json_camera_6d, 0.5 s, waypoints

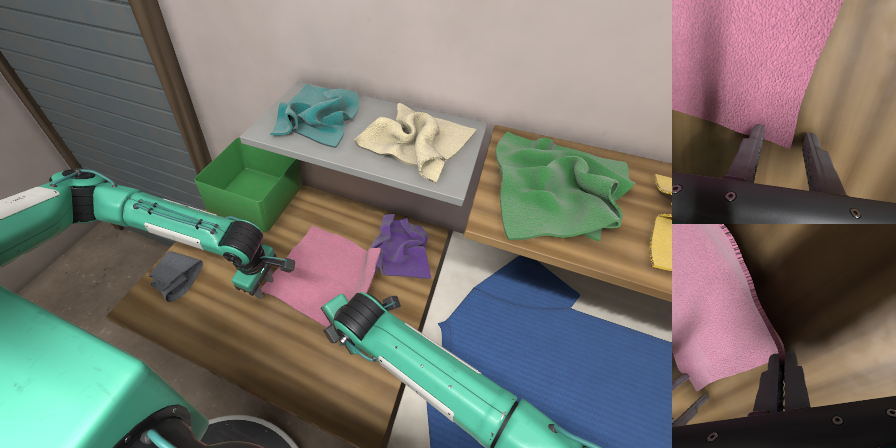R 3 230 809, -19 32 93, 56 81 -16, 3. L -182 158 909, 6 58 81, -40 76 -51, 38. Base. Camera 808, -1 -66 -75
{"right": {"position": [0.003, 0.230, 0.809], "rotation": [0.807, -0.489, 0.332, 0.559, 0.813, -0.163], "gripper": 0.003}, "left": {"position": [-0.182, 0.158, 0.909], "rotation": [0.913, 0.298, -0.278, -0.403, 0.760, -0.511], "gripper": 0.038}, "base": [0.000, 0.000, 0.000]}

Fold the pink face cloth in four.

{"right": {"position": [0.003, 0.230, 0.809], "rotation": [0.808, -0.488, 0.332, 0.558, 0.814, -0.163], "gripper": 0.002}, "left": {"position": [-0.182, 0.162, 0.916], "rotation": [0.914, 0.298, -0.277, -0.403, 0.760, -0.511], "gripper": 0.038}, "base": [0.000, 0.000, 0.000]}
